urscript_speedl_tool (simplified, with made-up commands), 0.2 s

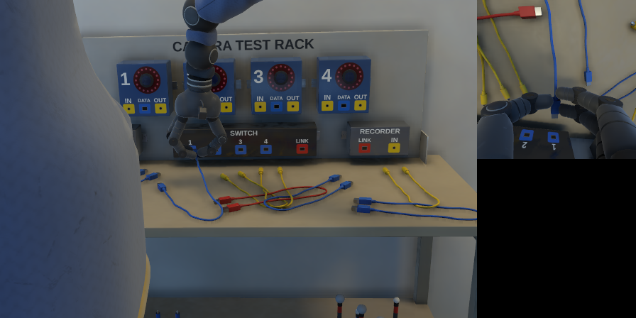R -121 415 1351, -12 99 12, -98 -10 -15, 6, tips 0 -17 159, 15 8 161, -15 15 160. Camera 1294, -1 30 95, 100 3 0

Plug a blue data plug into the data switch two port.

speedl(in_tool([-0.113, -0.151, 0.044, 0.07, -0.08, 0.67]), a=5)
rq_move(255)
set_thumb([0.000, 0.020, -0.014])
set_index([0.000, -0.015, -0.013])
set_middle([0.000, -0.015, -0.009])
